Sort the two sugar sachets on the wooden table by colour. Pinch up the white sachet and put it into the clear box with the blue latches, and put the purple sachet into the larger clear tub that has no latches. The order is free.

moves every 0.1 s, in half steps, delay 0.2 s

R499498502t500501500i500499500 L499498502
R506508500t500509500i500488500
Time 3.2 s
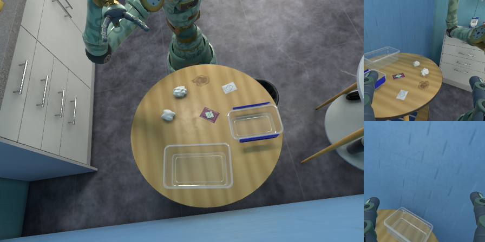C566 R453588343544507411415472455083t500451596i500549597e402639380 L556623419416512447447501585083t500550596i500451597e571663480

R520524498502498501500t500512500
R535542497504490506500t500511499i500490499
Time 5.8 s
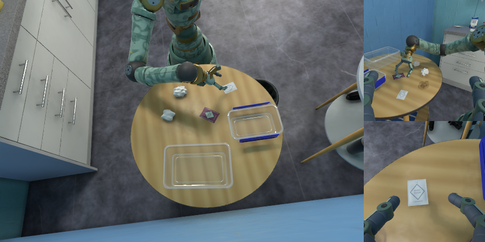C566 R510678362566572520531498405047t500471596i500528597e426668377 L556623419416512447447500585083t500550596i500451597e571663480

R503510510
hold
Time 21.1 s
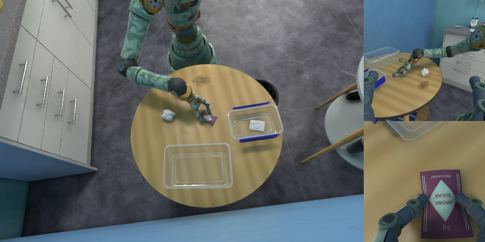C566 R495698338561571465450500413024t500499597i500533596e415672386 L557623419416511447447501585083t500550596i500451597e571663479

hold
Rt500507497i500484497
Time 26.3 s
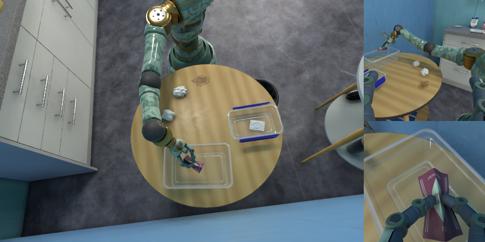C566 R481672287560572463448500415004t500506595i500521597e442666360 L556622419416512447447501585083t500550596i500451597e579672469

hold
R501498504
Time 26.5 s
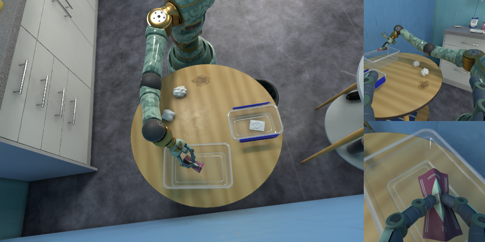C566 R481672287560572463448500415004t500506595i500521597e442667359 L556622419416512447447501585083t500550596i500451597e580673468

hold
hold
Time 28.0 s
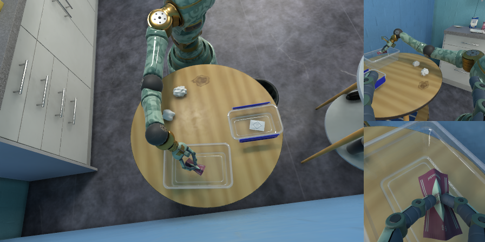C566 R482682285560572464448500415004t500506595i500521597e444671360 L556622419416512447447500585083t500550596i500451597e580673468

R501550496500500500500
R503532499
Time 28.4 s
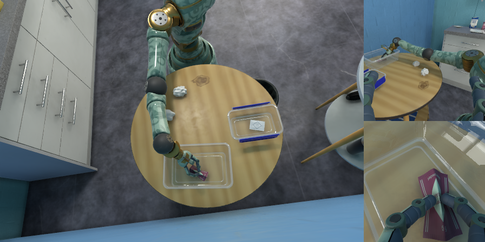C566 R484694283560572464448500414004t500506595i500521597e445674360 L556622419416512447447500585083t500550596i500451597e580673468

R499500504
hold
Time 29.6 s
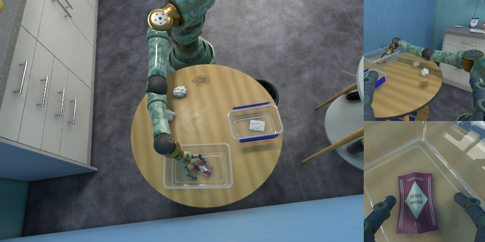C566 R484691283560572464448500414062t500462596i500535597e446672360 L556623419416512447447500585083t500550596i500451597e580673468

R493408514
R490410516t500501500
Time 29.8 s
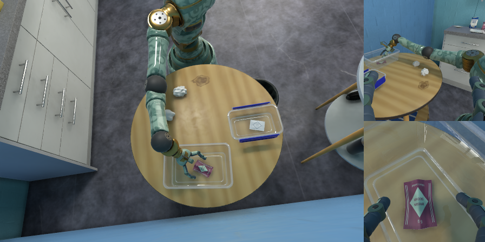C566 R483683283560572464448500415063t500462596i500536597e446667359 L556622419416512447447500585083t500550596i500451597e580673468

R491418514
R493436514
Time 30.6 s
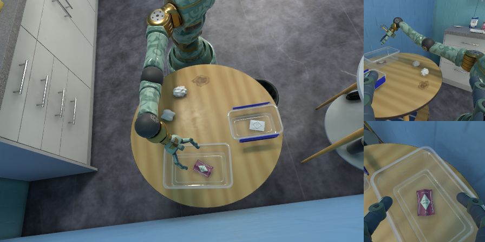C566 R480660287560572464448500415062t500463596i500536597e446657359 L556623419416512447447500585083t500550596i500451597e580673468

hold
hold
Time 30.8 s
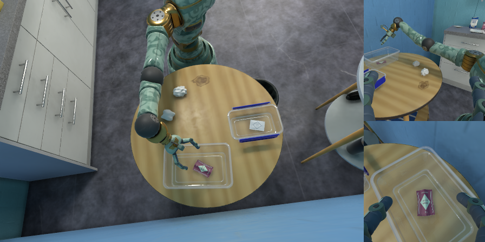C566 R480660287560572464448500415062t500463596i500536597e446657359 L556623419416512447447500585083t500550596i500451597e580673468

hold
hold
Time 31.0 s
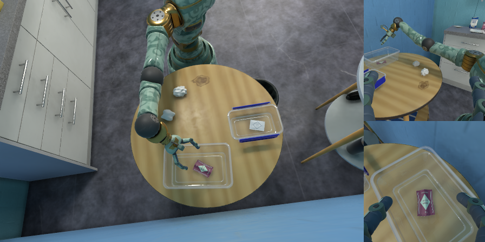C566 R480660287560572464448500415062t500463596i500536597e446657359 L556623419416512447447500585083t500550596i500451597e580673468

hold
hold
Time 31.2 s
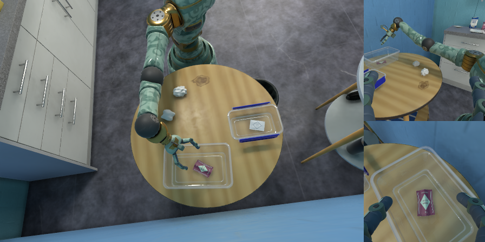C566 R480660287560572464448500415062t500463596i500536597e446657359 L556623419416512447447500585083t500550596i500451597e580673468

done
